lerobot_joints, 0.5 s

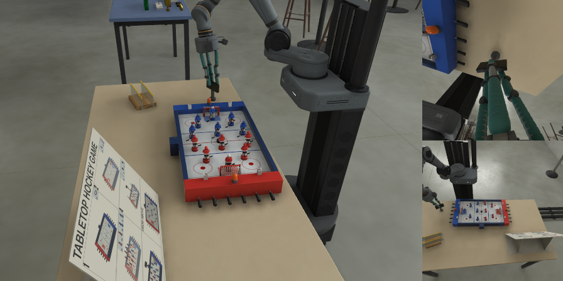R joints 46 -24 25 115 -5 61 -106, 433 -174 91, -13 22 -97, 84 -49 -23, 27. Torso joints 709. Base. Camera 703 1269 739, -15 -82 -55, -98 17 1
{"j1.pos": 46.4, "j2.pos": -23.9, "j3.pos": 24.8, "j4.pos": 115.4, "j5.pos": -5.2, "j6.pos": 61.3, "j7.pos": -105.7, "grip.pos": 21, "t1.pos": 709.4, "forward.pos": 0.0, "left.pos": 0.0, "turn_left.pos": 0.0}

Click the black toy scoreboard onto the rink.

{"j1.pos": 46.6, "j2.pos": -24.0, "j3.pos": 25.8, "j4.pos": 116.5, "j5.pos": -3.5, "j6.pos": 58.7, "j7.pos": -106.1, "grip.pos": 11, "t1.pos": 709.4, "forward.pos": 0.0, "left.pos": 0.1, "turn_left.pos": 0.0}
